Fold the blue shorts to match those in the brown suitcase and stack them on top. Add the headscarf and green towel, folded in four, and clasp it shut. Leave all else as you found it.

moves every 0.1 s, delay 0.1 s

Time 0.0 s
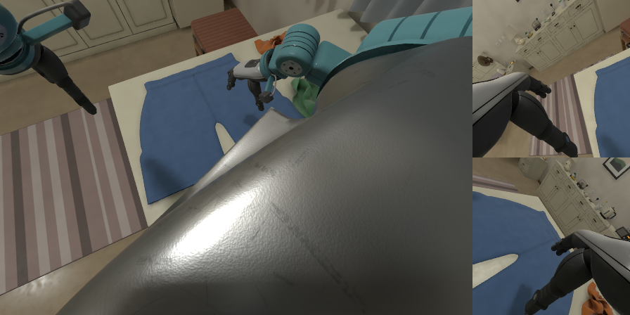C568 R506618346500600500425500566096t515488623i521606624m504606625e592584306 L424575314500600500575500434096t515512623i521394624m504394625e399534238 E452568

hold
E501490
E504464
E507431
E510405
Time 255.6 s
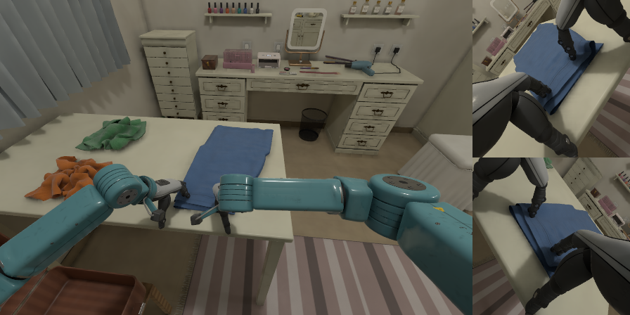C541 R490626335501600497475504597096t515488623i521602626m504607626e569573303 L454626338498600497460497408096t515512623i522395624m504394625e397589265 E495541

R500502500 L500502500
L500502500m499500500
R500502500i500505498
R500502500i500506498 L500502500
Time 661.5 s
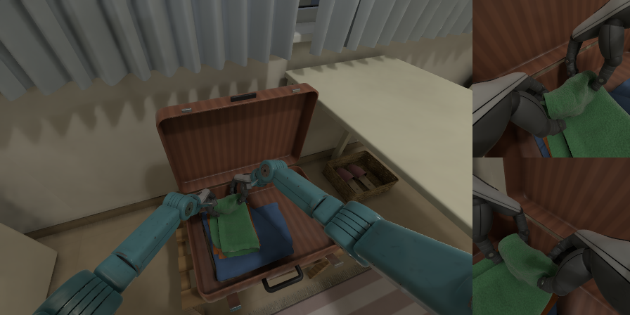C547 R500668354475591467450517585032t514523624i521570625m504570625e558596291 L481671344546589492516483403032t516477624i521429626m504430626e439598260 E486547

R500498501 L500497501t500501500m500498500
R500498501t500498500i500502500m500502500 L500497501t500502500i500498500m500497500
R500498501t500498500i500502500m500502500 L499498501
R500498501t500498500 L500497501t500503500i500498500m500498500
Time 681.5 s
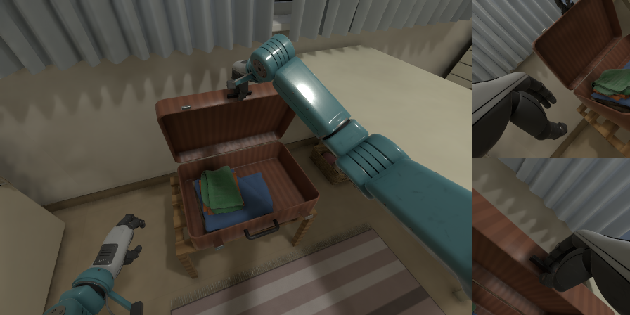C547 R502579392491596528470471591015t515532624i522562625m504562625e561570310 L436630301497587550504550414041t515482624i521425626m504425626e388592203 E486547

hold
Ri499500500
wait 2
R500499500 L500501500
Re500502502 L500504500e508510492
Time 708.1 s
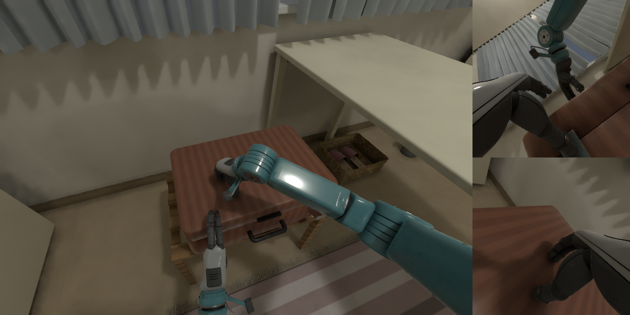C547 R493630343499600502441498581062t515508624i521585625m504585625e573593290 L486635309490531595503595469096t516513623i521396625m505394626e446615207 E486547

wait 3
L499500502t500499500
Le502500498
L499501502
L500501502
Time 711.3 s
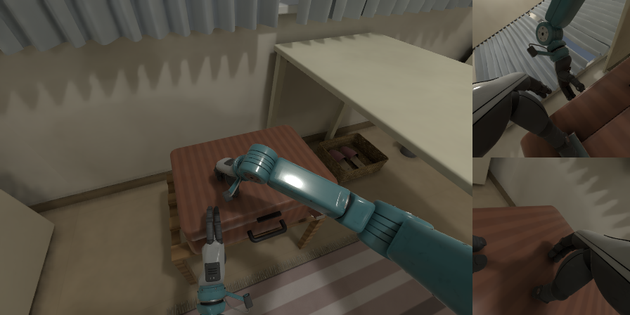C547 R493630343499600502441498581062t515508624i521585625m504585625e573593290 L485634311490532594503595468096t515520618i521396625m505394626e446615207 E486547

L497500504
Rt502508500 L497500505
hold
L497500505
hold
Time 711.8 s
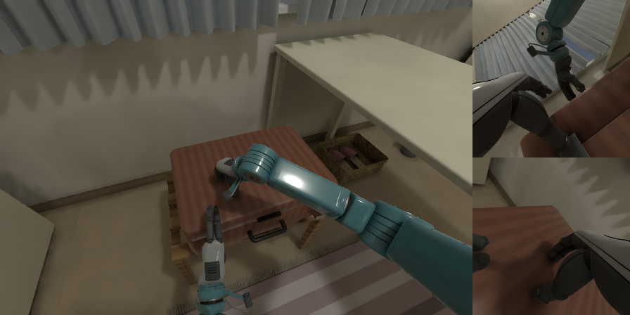C547 R493630343499600502441497581062t515508624i521585625m504585625e573593290 L485634311490532594503595468096t515521618i521396625m505394626e446615207 E486547

L497500505t496494502
hold
L497500505
L497500505
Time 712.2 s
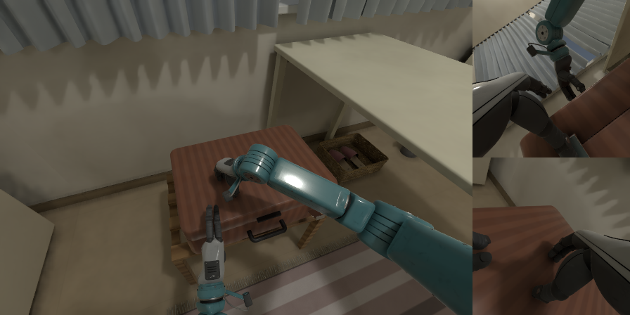C547 R493630343499600502441497581062t515509624i521585625m504585625e573593290 L485634312490532594503595468096t514522617i521396625m505394626e446615207 E486547

hold
L497499505
Rt502507500
L497500505
L497500505t495492504
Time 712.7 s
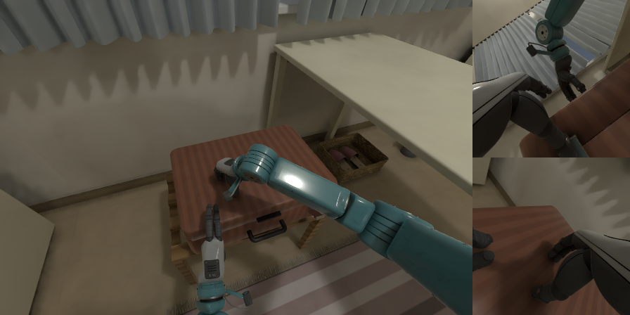C547 R493630343499600502441497581062t515509624i521585625m504585625e573593290 L485633312490533594503595468096t515523616i521396625m505394626e446615208 E486547

L497499505
Rt502505501
Rt502504501
Rt502503501 Lt497492503
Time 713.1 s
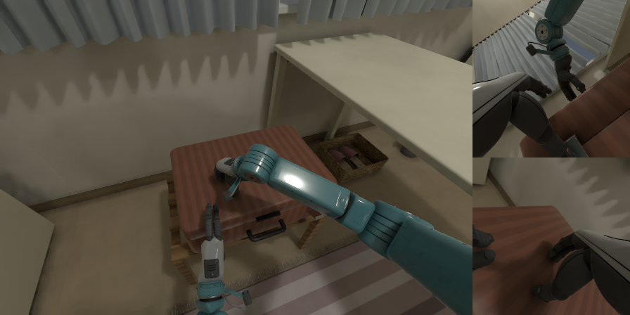C547 R493630343499600503441497581059t515511624i521585625m504585625e573593290 L485634312490533594503594467096t513522618i521396625m505394626e446615208 E486547

R501511499 Lt498492503
Rt502501500
Lt498491503
Rt502500500 Lt498491503
Lt499490504
Rt502499500 Lt499489504
Rt502498501
Lt500486504
Rt501497501 Lt500485505
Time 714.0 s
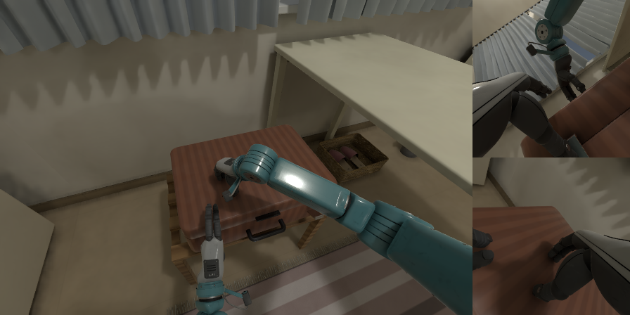C547 R493630343498600503441497581059t515511624i521585625m504585625e573593290 L485634312490533594503594467096t513520620i521396625m505394626e446615207 E486547

Lt500484505
Rt501496500 Lt501483505
Lt501480506
Rt501495500 Lt501478506
Lt502477506
Rt501495500 L499497505t502476506
Rt501494500 L499497503505499500500t502475506
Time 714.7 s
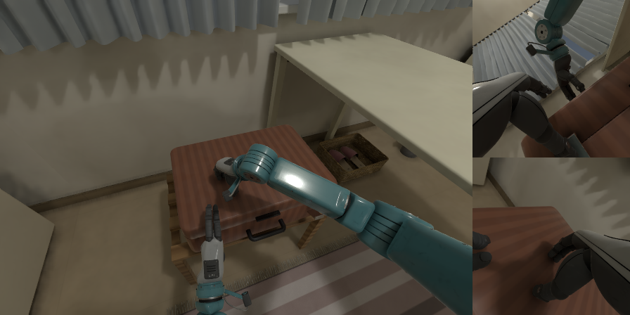C547 R492630343498600503441497581060t515510624i521585625m504585625e573593290 L485634312490534594503594466096t514518621i521396625m505394626e446615207 E486547

L499498500506499500500t502474506
Rt501494500 L500498499506499501500t502474506
Rt501493500 L500498499506498501500t502476505
L500498499506498501500
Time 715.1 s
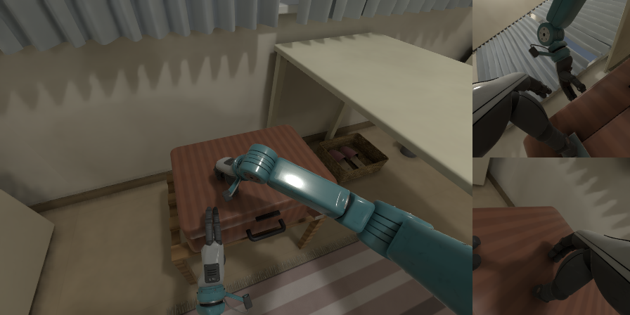C547 R492630343498600503441496581060t515510624i521585625m504585625e573593290 L485634310489530595503595470096t516509624i521396625m505394626e446615207 E486547

L500498499506499501500t501483503
Rt501492500 L500499499506499501500t500486502
L500498499507498501500t499490502
L500498499507497501500t499493501
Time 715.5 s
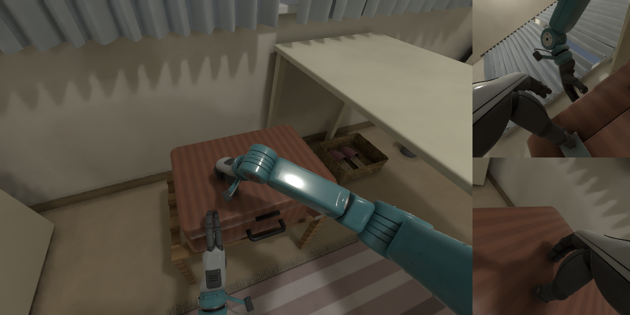C547 R492630343498600503441496581061t515510624i521585625m504585625e573593290 L485634308487524596502597476091t517501626i521396625m505394626e447615208 E486547

Rt501492500 L500497499507497501500t498495500
Rt501491500 L500497499507498501500t498497500e502500513
L500498499507498501500t498500500
L500498499507498501500t498502499
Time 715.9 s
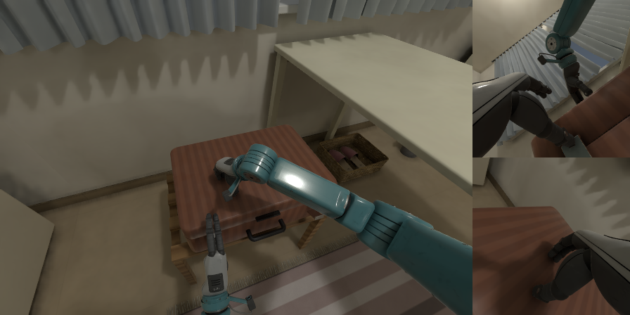C547 R492630343498600503442496581061t515509624i521585625m504585625e573593290 L485633306484515597502599485091t516501626i521396625m505394626e449615212 E486547

L501498499507498501500t498503499
Rt500490500 L501499499507497502500t498503499
L500499499506498502500t498503499e504499512
Lt498503499
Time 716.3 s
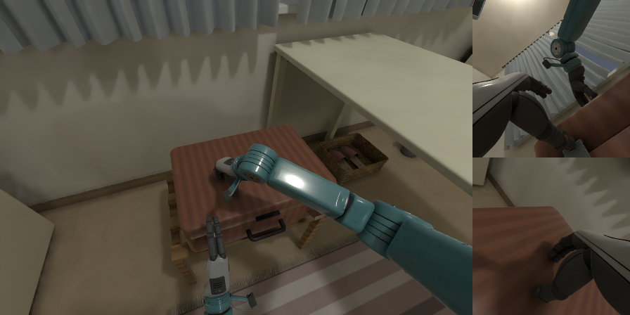C547 R492630343498600503442496581061t515509624i521585625m504585625e573593290 L486632306480507598501600493095t516505625i521396625m505394626e451615215 E486547

L499500500t498503499
Rt500490500 Lt498503499
hold
Rt500489500 Lt500502499
hold
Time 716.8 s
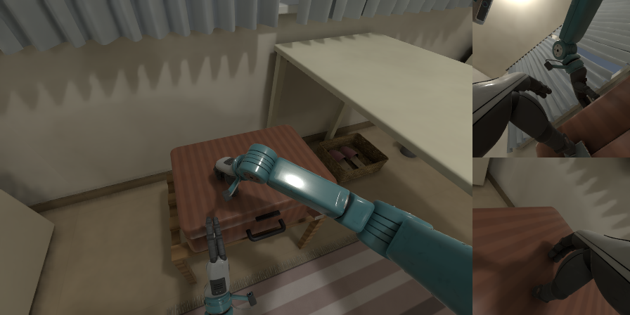C547 R492630343498600503442496581061t515509625i521585625m504585625e572593290 L485631305480504598500600496096t514510623i521396625m505394626e451614217 E486547

hold
Lt501502500
hold
Rt501494499
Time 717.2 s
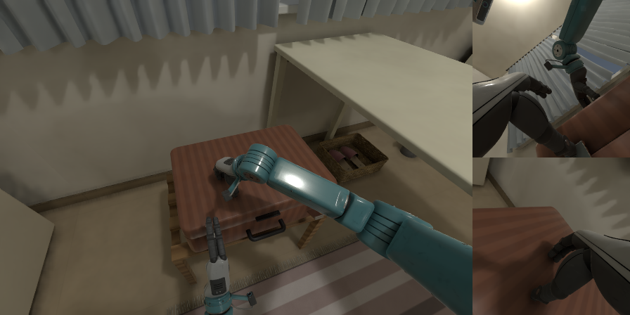C547 R492630343498600503442497581066t515504625i521585625m504585625e572593290 L486631305480504598500600496096t515512623i521396625m505394626e451614217 E486547

Rt501496499
Rt501499499
Rt501501499
Rt501503500
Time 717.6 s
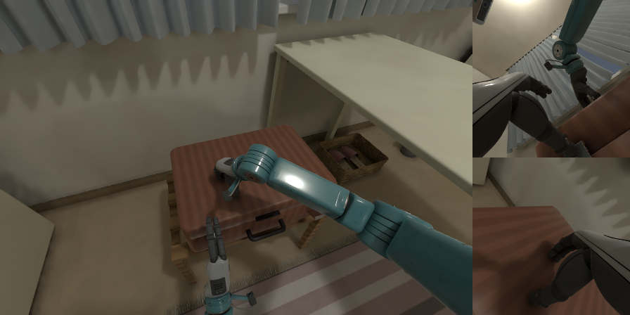C547 R492630343499600503441497581070t515500624i521585625m504585625e572593290 L486631305480504598500600496096t515512623i521396625m505394626e451614217 E486547

Rt500504500
R501511499t500505501
Rt500506501
Rt501507501
Rt501509501 L500501501
Rt501511500
Rt501512500
Rt501513500
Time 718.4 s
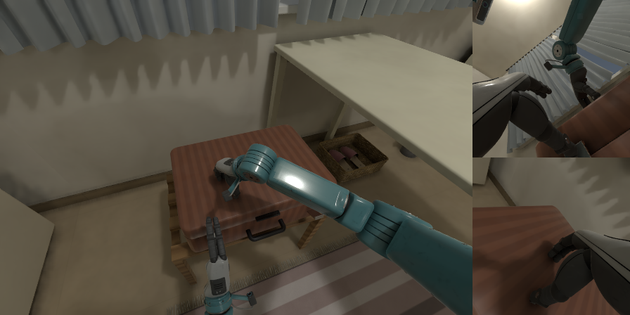C547 R493631343499600502441498581068t515502624i521585625m504585625e572593290 L486631305480504598500600496096t515512623i521396625m505394626e451615217 E486547

Rt501513500
Rt501514500
Rt501515500
Rt501516500
Rt501517500
R501510501
Rt502519500 L500501499
L501502498e498500503
Rt502520500 Le497500505
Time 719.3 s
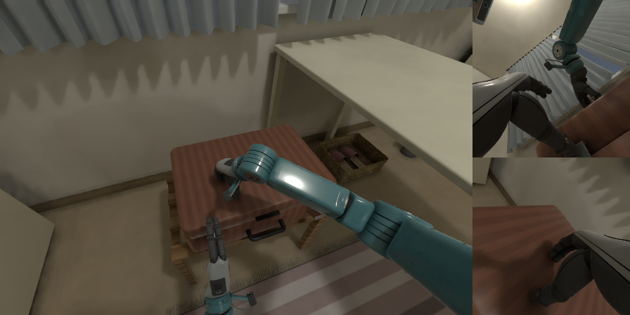C547 R493630342499600502441498581065t515505624i521585625m504585625e572593290 L486632305480504598500600496096t515512623i521396625m505394626e451615217 E486547

Rt502519500 L500502500
Rt501517500 L500502500e499500505
L500503501e499500506
Le499500504
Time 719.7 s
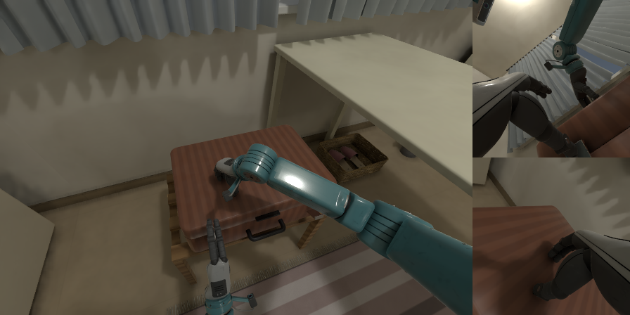C547 R493630343499600502441498581056t516514625i521585625m504585625e572593290 L486632305480504598500600496096t515512623i521396625m505394626e450614219 E486547

R501511500t501509499
R501510500t501506500
Rt501503500
Rt500500501
Rt500499500
Rt500497500
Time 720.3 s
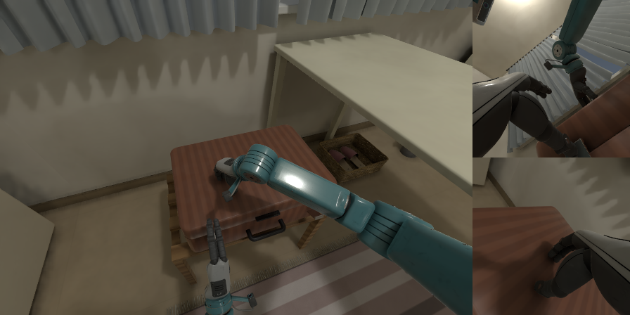C547 R492630343498600503441497581053t516517624i521585625m504585625e573593290 L486632305480504598500600496096t515512623i521396625m505394626e450614219 E486547

R501513499t500495500
R501515499t500494500
R502517498t500493500
R503518497t500492501
R503518497t500491501
R503519497t500490501
Rt500489501
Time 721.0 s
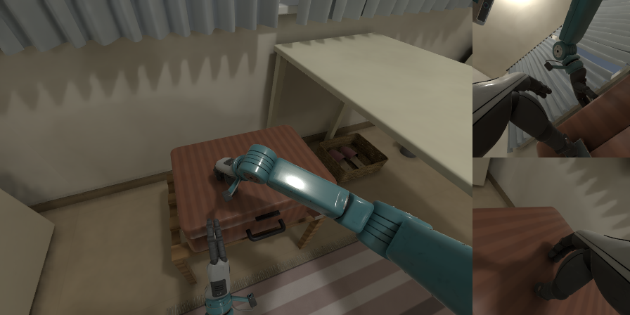C547 R492630343498600503441496581056t515515624i521585625m504585625e572594290 L486632305480504598500600496096t515512623i521396625m505394626e450614220 E486547

R503520496t500488501
Rt500486501
R504520495t501485501
Rt501484500
Rt501483500
Rt502482500
R505521495t502480500
R505521494
Rt502478499
Rt502477498
Rt503475498
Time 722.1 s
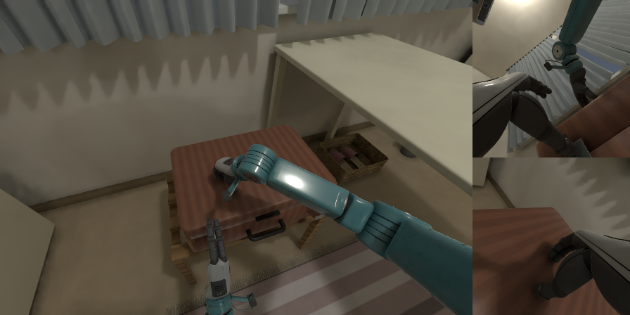C547 R492630343498600503441496581056t514514625i521585625m504585625e572594290 L486632305480504598500600496096t515512623i521396625m505394626e450614219 E486547

Rt503474498
hold
Rt502477497
hold
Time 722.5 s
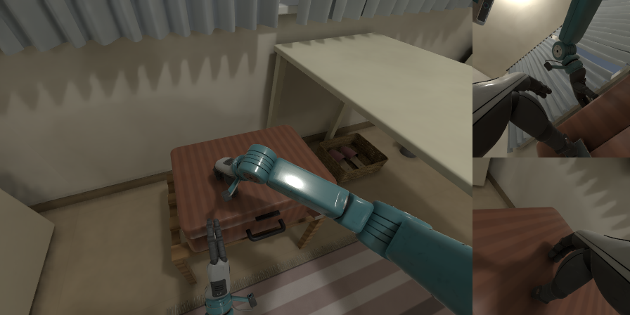C547 R492630343498600503441497581067t516503625i521585625m504585625e572593290 L486632305480504598500600496096t515512623i521396625m505394626e450614219 E486547

R505521495501500500500t502487497
Rt501493498
Ri500498500
R504519496t499514503i500493500m500497500
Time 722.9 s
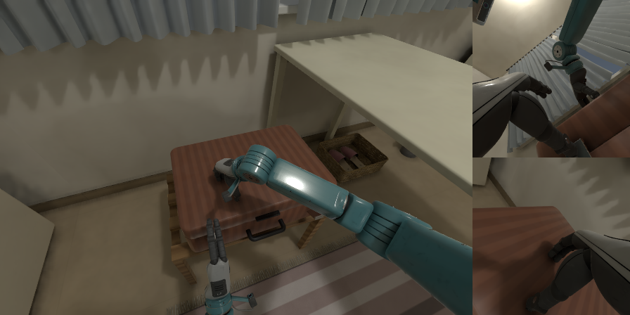C547 R492631343498600503441497581080t516491622i521586625m504586625e572594290 L486632305480504598500600496096t515512623i521396625m505394626e450614219 E486547

R504520496t500525504i499487500m500494500
Rt500530503i499486499m500492500
Rt500530502 L500501502
Rt501529501
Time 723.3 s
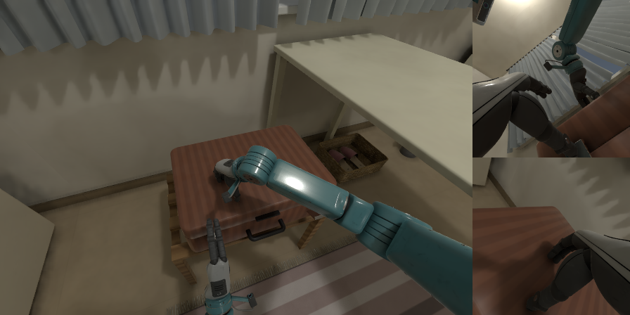C547 R492631342498600502441497581070t515494624i521578625m504579625e572594290 L486632305480503598500600496096t515512623i521396625m505394626e450614220 E486547

Rt501529500 L500501503
R503520500t501529500
R503519500t501528500 L499501503
Rt500524500i500501501m501500500
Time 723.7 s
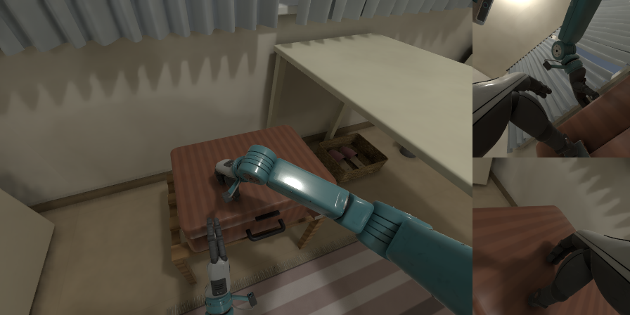C547 R492631342499600501441499581061t516499624i520572624m504579624e572594291 L486632305480503598500600496096t515512623i521396625m505394626e450614220 E486547

R502518501t500518500i500505501m500502500 L499501503
Rt499513500i501507501m500504500
Rt499509500i501508501m500504501 Le499500504
Rt499507500i500507500m500503500 L500501502
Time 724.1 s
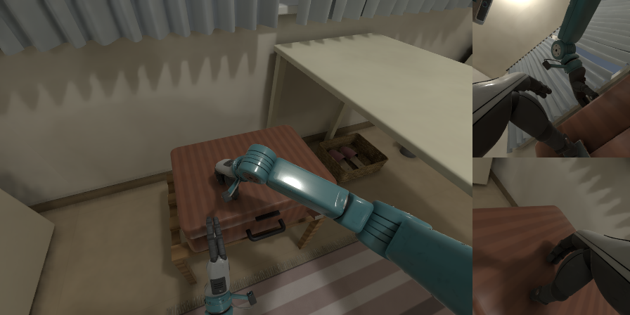C547 R492631342499600501441499581058t516505624i520574625m504580625e572593291 L486632306480504598500600496096t515512623i521396625m505394626e449614220 E486547

Rt499505500i500506500m500503500 L499502503e498500506
Rt499504500m500502500 L499502503e499500505
Rt499503500i500505500m500503500 L499502503e500500503
Rt498504500 L499501503e500501502
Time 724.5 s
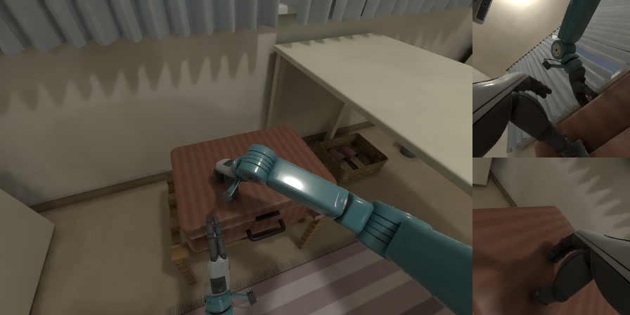C547 R492631342499600501441498581064t516505624i521583625m504584625e572594290 L486632306480504598500600496096t515512623i521396625m505394626e449614222 E486547

Rt498505501
Rt498505501 L499502503
Rt498506501
hold
Rt497508501 L500501501500500500500
Lt501499500
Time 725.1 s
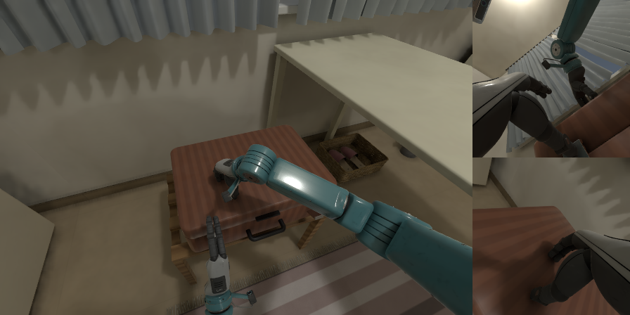C547 R492631342499600501441498581066t516505624i521586625m504586625e572594290 L486632306480504598500600496096t515513623i521396625m505394626e448614222 E486547

Rt497509501
Rt497509501
Rt497510501
hold
Rt497511500 Lt500498500
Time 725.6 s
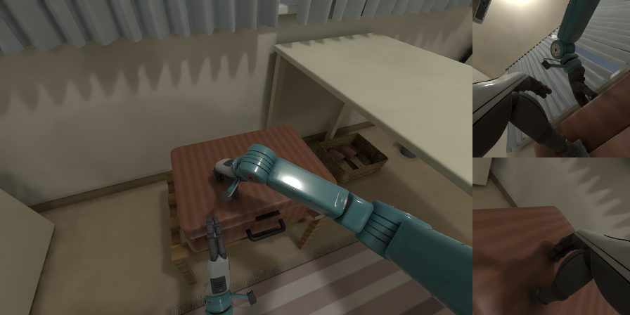C547 R492630342499600501441499581065t516506625i521586625m504586625e572594291 L486632306480504598500600496096t515511622i521396625m505394626e448614222 E486547

hold
Rt497511500 Lt500497500
R504519500t497512500 Lt500497500
Lt501496501
Rt496512500
Rt496513499
L499502503
hold
Rt496513500 L499501504t500498500
Rt496514500
L499502504
L498502505
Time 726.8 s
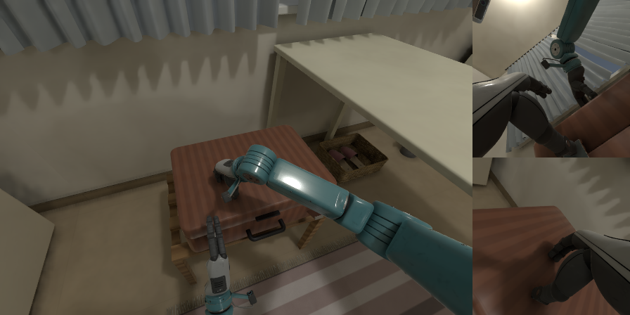C547 R492631342499600501441499581064t515507624i521586625m504586625e572594290 L486632307480505598501600495096t515509622i521396625m505394626e448614222 E486547

hold
Rt496515500 L498501506
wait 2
L497501506
Rt496515500 L497501507t502498501
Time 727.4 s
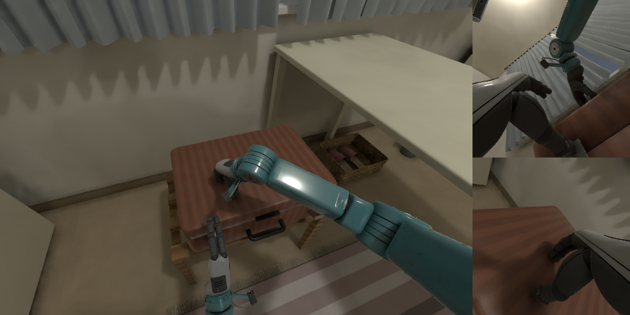C547 R492631342499600501441499581064t515507624i521586625m504586625e572594291 L486632307480506598501600495096t515509622i521396625m505394626e448614222 E486547

hold
L497502507
Rt497514500
L497502507
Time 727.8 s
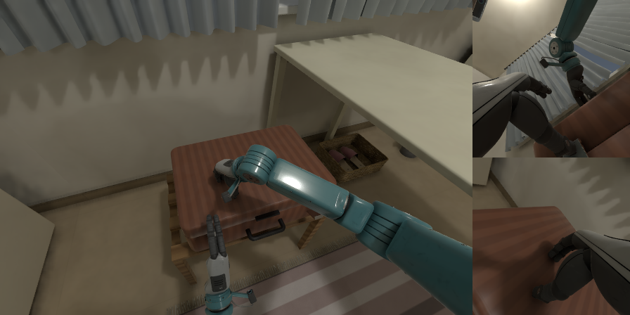C547 R492630342499600501441499581061t515509625i521586625m504586625e572594291 L485632308480506598501600494096t515509623i521396625m505394626e448614222 E486547

hold
L497501507t502499500
Lt503499500
Rt497512499 L497502507
Rt498511499 L498502507
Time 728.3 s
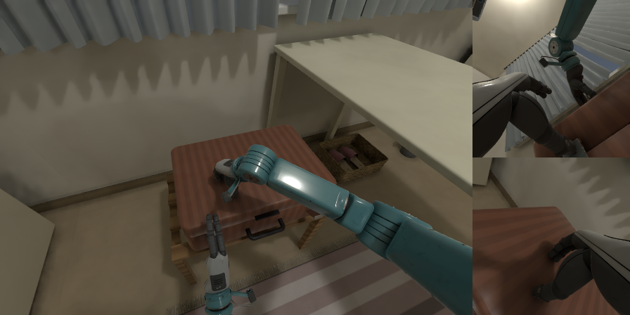C547 R492630342499600501441498581060t514510625i521586625m504586625e572594291 L485633308480506598501600494096t515509623i521396625m505394626e448614223 E486547

hold
Rt498509500
Rt498508500
hold
Rt499507500
hold
Rt499506500 Lt503499500
Rt499505501
hold
Rt499505501 Lt504499501
